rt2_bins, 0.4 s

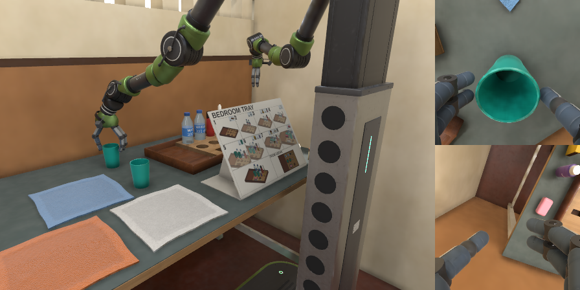R 611 -472 278, -1 0 -100, -49 87 1, 43, tips 0 -30 145, 12 30 147, -12 29 147. L 663 391 83, -1 -2 -100, 78 62 -2, 74, tips 0 45 145, 12 -45 147, -12 -47 147. Base. Camera -427 836 448, 69 -66 -31, -69 -72 0

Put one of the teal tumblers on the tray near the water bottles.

0 128 128 128 128 128 128 169 128 128 128 128 128 128 128 128 128 128 127 128 128 128 128 110 128 124 128 128 130 128 128 131 128 128 128 128
